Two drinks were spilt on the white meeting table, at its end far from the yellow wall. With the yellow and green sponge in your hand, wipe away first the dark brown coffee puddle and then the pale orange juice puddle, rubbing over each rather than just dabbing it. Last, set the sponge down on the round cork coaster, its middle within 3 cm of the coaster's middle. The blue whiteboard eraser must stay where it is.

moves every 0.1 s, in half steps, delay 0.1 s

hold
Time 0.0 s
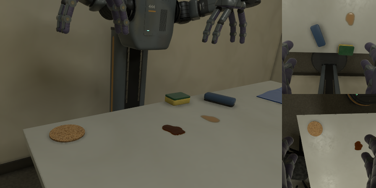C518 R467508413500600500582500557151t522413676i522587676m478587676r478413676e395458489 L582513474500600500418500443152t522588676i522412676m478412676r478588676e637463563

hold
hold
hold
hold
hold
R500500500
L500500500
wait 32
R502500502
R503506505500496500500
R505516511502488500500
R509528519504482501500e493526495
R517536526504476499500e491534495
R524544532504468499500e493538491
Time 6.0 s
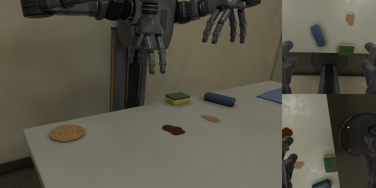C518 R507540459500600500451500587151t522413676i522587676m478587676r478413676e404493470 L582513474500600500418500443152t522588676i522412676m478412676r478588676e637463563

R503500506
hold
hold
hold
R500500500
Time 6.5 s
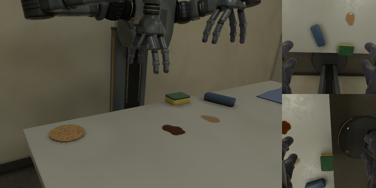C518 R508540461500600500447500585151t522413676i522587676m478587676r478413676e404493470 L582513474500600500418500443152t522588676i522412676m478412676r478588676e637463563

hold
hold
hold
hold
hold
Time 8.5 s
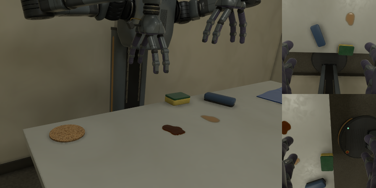C518 R508540461500600500447500585151t522413676i522587676m478587676r478413676e404493470 L582513474500600500418500443152t522588676i522412676m478412676r478588676e637463563

hold
R513502508t500504500i500496500m500496500r500504500 L516500512
R530506516t500512500i500488500m500488500r500512500 L537500527
R551512527 L561500543
R568516533t500509500i500489500m500489500r500511500 L580500553
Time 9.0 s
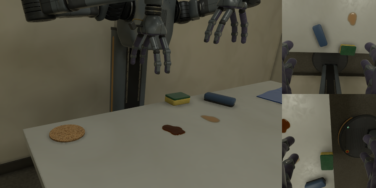C518 R512541463500600500447500585139t522421676i522579676m478579676r478421676e411499465 L587513478500600500418500443152t522588676i522412676m478412676r478588676e641464571

R576520538t500506500i500489500m500489500r500511500 L587500558
R579522541t500505500i500489500m500489500r500511500 L587500560
R579526541t500505500i500489500m500489500r500511500e590536464 L585498560e517512583
R577530541t500507500i500489500m500489500r500511500e581516469 L581498557
R568538537t500508500i500491500m500491500r500509500e570512477 L565498545
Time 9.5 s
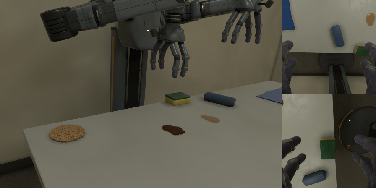C518 R534548474499600500447500585112t522431676i522562676m478562676r478438676e436510454 L611513494500600499417499444152t522588676i522412676m478412676r478588676e647469594

R557544530t500509500i500496500m500496500r500504500 L544500530
R536542517t500509500i500497500m500497500r500503500 L522500515
R515534508t500499500i500495500m500495500r500505500
R502520502t500508500i500480498m500480498r500520498
Rt500503500i500500499m500500499r500500499
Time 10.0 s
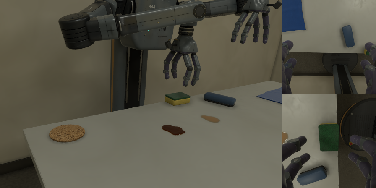C518 R544558479499600500447500585093t522441676i522553676m478553676r478447676e445514452 L619513500500600500418500443152t522588676i522412676m478412676r478588676e647470599

Rt500511499i500492499m500492499r500508499
Rt500500499i500510501m500510501r500490501
hold
Rt500496500
hold
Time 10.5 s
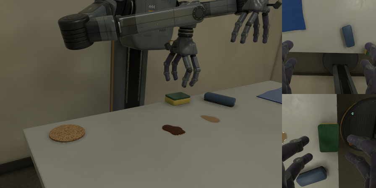C518 R544558479500600500447500585087t522446675i522553676m478553676r478447676e444514452 L619513500500600500418500443152t522588676i522412676m478412676r478588676e647470599

hold
hold
R500500500
hold
hold
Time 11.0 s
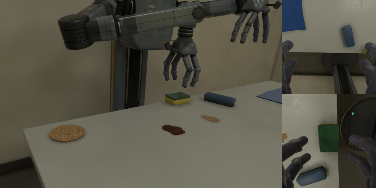C518 R544558479500600500447500585090t522445676i522554676m478554676r478446676e444514452 L619513500500600500418500443152t522588676i522412676m478412676r478588676e647470599

hold
hold
hold
hold
hold
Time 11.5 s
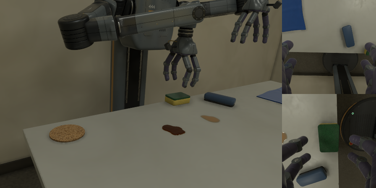C518 R544558479500600500447500585090t522445676i522554676m478554676r478446676e444514452 L619513500500600500418500443152t522588676i522412676m478412676r478588676e647470599

hold
hold
hold
hold
hold
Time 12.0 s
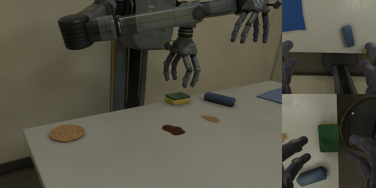C518 R544558479500600500447500585090t522445676i522554676m478554676r478446676e444514452 L619513500500600500418500443152t522588676i522412676m478412676r478588676e647470599

hold
hold
hold
hold
hold
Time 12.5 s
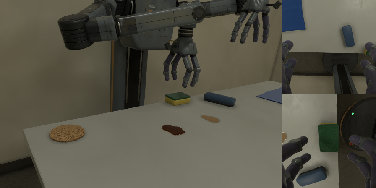C518 R544558479500600500447500585090t522445676i522554676m478554676r478446676e444514452 L619513500500600500418500443152t522588676i522412676m478412676r478588676e647470599

hold
hold
hold
hold
hold
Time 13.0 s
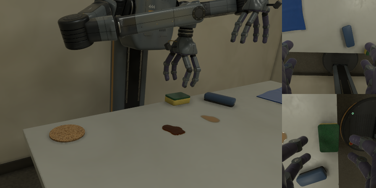C518 R544558479500600500447500585090t522445676i522554676m478554676r478446676e444514452 L619513500500600500418500443152t522588676i522412676m478412676r478588676e647470599

hold
hold
hold
hold
hold
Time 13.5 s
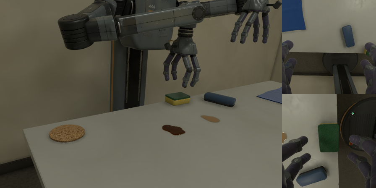C518 R544558479500600500447500585090t522445676i522554676m478554676r478446676e444514452 L619513500500600500418500443152t522588676i522412676m478412676r478588676e647470599

hold
hold
hold
hold
hold
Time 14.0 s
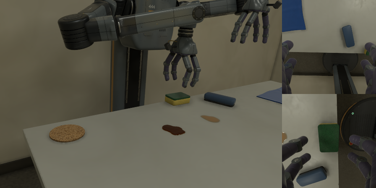C518 R544558479500600500447500585090t522445676i522554676m478554676r478446676e444514452 L619513500500600500418500443152t522588676i522412676m478412676r478588676e647470599

hold
R500516500t500505501i500496500m500496500r500504500
R500534500
R500548500t500505500i500496500m500496500r500504500
R500554500i500497500m500497500r500503500
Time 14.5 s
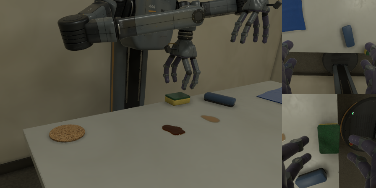C518 R544565479500600500447500585082t522450676i522551676m478551676r478449676e443516453 L619513500500600500418500443152t522588676i522412676m478412676r478588676e647470599

R500552500t500506499i500491499m500491499r500509499
R500546500t500502500i500497500m500497500r500503500
R498536502t500499500i500501500m500501500r500499500
R500522500i500503500m500503500r500497500
R500510500
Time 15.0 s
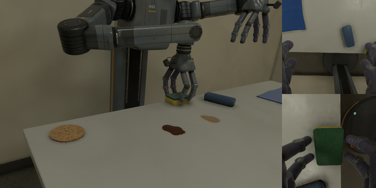C518 R544576479500600500447500585076t522453676i522547676m478547676r478453676e442519455 L619513500500600500418500443152t522588676i522412676m478412676r478588676e647470599

hold
hold
Rt500509500i500492500m500492500r500508500
Rt500512500i500488500m500488500r500512500
Rt500512500i500488500m500488500r500512500
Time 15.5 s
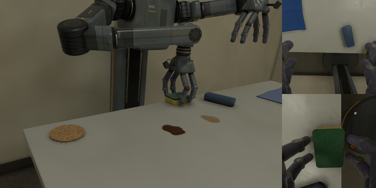C518 R544577479500600500447500585069t522456676i522545676m478545676r478455676e442519455 L619513500500600500418500443152t522588676i522412676m478412676r478588676e647470599

Rt500512500i500488500m500488500r500512500
Rt500504499i500495499m500495499r500505499
Rt500509498i500487497m500487497r500513497
Rt500514496i500479495m500479495r500520495
Ri500479495m500480495r500520495
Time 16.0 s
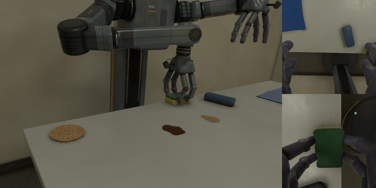C518 R544576479500600500447500585048t522467675i522534675m478534675r478466675e442519455 L619513500500600500418500443152t522588676i522412676m478412676r478588676e647470599

Rt500512497m500483496r500517496
Rt500511497i500485496m500484496r500516496
Rt500510498i500487497m500487497r500513497
R500502500t500507499i500491498m500491498r500510498
Rt500504500i500494499m500494499r500506499
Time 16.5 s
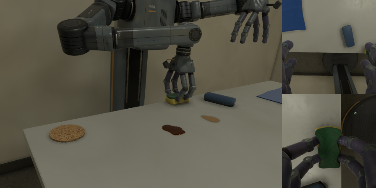C518 R544576479500600500447500585030t522475674i522524674m478524674r478475674e442519455 L619513500500600500418500443152t522588676i522412676m478412676r478588676e647470599

Rt500503500i500496500m500496500r500504500
Rt500503500i500498500m500497500r500503500
Rm500497499
Rt500503499i500497499m500497499r500504499
Rt500503499r500503499
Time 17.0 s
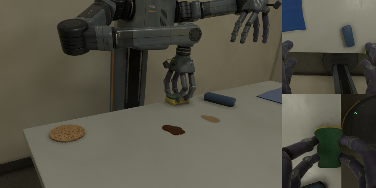C518 R545576479500600500447500585037t522472676i522529676m478529676r478472676e442519455 L619513500500600500418500443152t522588676i522412676m478412676r478588676e647470599

Ri500496499m500496499
Rt500503499i500496499m500496499r500503499
hold
Ri500496499m500496499
Ri500496500
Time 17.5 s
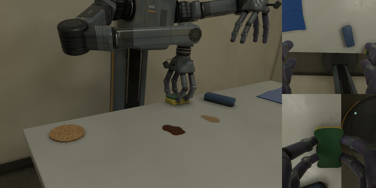C518 R544576479500600500447500585041t522470676i522531676m478531676r478469676e442519455 L619513500500600500418500443152t522588676i522412676m478412676r478588676e647470599

Ri500495499
Rt500505499i500493499m500494499r500506499
hold
R498496500m500493499
R498482498
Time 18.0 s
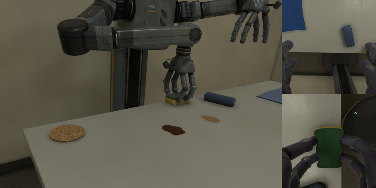C518 R544576479500600500447500585042t522470676i522531676m478532676r478469676e442519455 L619513500500600500418500443152t522588676i522412676m478412676r478588676e647470599

R495466491t500504499i500494499m500494499
R484458470i500495499m500495499r500505499
R473460446
R464476426
R459492416i500495499
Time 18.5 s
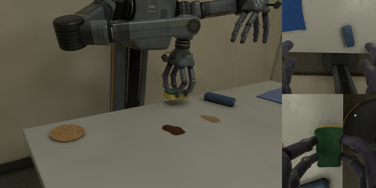C518 R540567471500600500447500585042t522471676i522532677m478531676r478469676e434513455 L619513500500600500418500443152t522588676i522412676m478412676r478588676e647470599

R457500411t500503499m500496499
R457500411
R455500413
R455502413
R459506418t500505499i500494499m500494499r500506499
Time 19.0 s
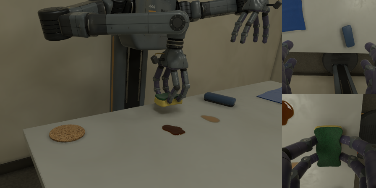C518 R528567446500600500447500585043t522470676i522532677m478532676r478469676e422507459 L619513500500600500418500443152t522588676i522412676m478412676r478588676e647470599

R464512426m500493499
R473516444i500493499
R481514463
R490508483i500494499m500494499
Rm500495499r500505499
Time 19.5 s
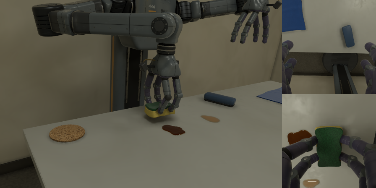C518 R520571431500600500447500585042t522470676i522531677m478531677r478469676e419506461 L619513499500600500418500443152t522588676i522412676m478412676r478588676e647470599

Rt500504499i500495499
hold
hold
hold
Rr500504499
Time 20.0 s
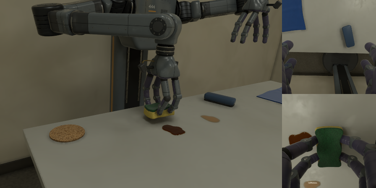C518 R520571431500600500447500585042t522470676i522532677m478531677r478469676e419506461 L619513500500600500418500443152t522588676i522412676m478412676r478588676e647470599

hold
Rm500496499
hold
Rt500503499
hold
